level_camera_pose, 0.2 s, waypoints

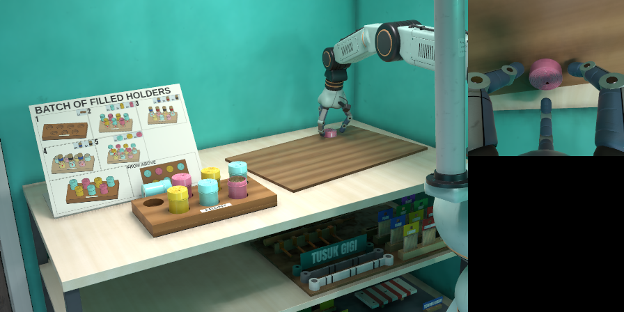R 296 565 1883, -7 98 19, -99 -9 14, 67, tips 0 -42 146, 36 21 146, -36 21 146. Base. Camera 602, -2 33 95, 100 5 0
R574641721493598519401491514067t500500500i500500500m500500500 B500500500

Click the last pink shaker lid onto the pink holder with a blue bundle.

R574643721493598520401490514068
